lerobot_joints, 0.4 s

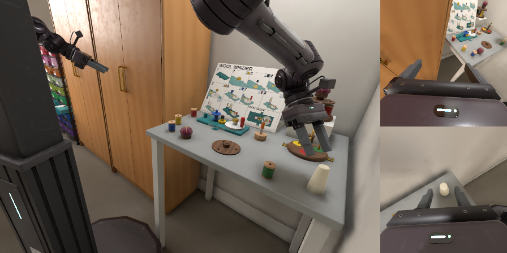R joints -22 38 29 71 -45 -82 -25, 163 -668 115, -48 -43 -76, -67 74 0, 55. L joints -31 71 -17 115 -11 14 -139, 372 194 227, 49 -72 -49, -80 -59 8, 110. Torso joints 945. Base. Camera -342 -481 347, 87 29 -40, 33 -94 5
{"right_j1.pos": -22.0, "right_j2.pos": 37.6, "right_j3.pos": 28.6, "right_j4.pos": 70.7, "right_j5.pos": -44.6, "right_j6.pos": -82.3, "right_j7.pos": -25.1, "right_grip.pos": 50, "left_j1.pos": -31.0, "left_j2.pos": 70.9, "left_j3.pos": -17.4, "left_j4.pos": 114.8, "left_j5.pos": -10.6, "left_j6.pos": 14.4, "left_j7.pos": -139.3, "left_grip.pos": 100, "t1.pos": 945.2, "forward.pos": 0.0, "left.pos": 0.0, "turn_left.pos": 0.0}

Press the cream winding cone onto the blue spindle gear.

{"right_j1.pos": -21.1, "right_j2.pos": 38.3, "right_j3.pos": 27.2, "right_j4.pos": 68.0, "right_j5.pos": -42.7, "right_j6.pos": -81.5, "right_j7.pos": -24.6, "right_grip.pos": 50, "left_j1.pos": -31.1, "left_j2.pos": 70.9, "left_j3.pos": -17.4, "left_j4.pos": 114.8, "left_j5.pos": -10.5, "left_j6.pos": 14.4, "left_j7.pos": -139.3, "left_grip.pos": 100, "t1.pos": 945.3, "forward.pos": 0.0, "left.pos": 0.0, "turn_left.pos": 0.0}
